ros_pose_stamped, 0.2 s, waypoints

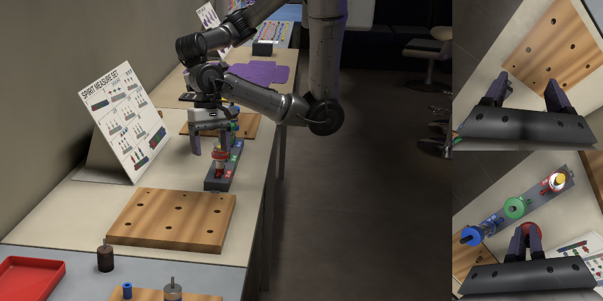R 351 6 201, -32 13 -94, 37 93 0, 11. L 288 316 179, -11 18 -98, 84 54 0, 67. Base. Camera 57 1659 701, 13 -92 -36, -99 -15 2
right_pose: {position: {x: 0.3512, y: 0.0062, z: 0.2007}, orientation: {x: -0.187, y: -0.967, z: -0.034, w: 0.173}}
right_gripper: {position: 0.0109}
left_pose: {position: {x: 0.2876, y: 0.3162, z: 0.1789}, orientation: {x: -0.477, y: -0.873, z: -0.051, w: 0.093}}
left_gripper: {position: 0.0669}
base: {forward: 0.0000, left: 0.0000, turn_left: 0.000}

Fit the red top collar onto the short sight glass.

right_pose: {position: {x: 0.3241, y: 0.0612, z: 0.1987}, orientation: {x: -0.102, y: -0.979, z: -0.019, w: 0.175}}
right_gripper: {position: 0.0000}
left_pose: {position: {x: 0.2877, y: 0.3163, z: 0.1790}, orientation: {x: -0.477, y: -0.873, z: -0.051, w: 0.092}}
